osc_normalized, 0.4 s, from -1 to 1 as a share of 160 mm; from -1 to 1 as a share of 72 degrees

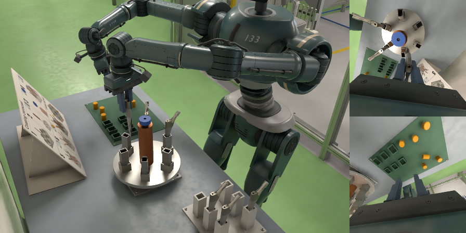R 387 -404 183, -26 14 -96, -45 -89 -1, 32. L 497 -92 273, 0 0 -100, 99 15 0, 16. Base. Camera 945 751 895, -50 -65 -57, -80 60 1

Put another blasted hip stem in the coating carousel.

[0.000, 0.000, 0.000, 0.000, 0.000, 0.000, 0.41, -0.037, -0.249, -0.064, 0.001, 0.001, 0.188, 1.00, 0.000, 0.000, 0.000]
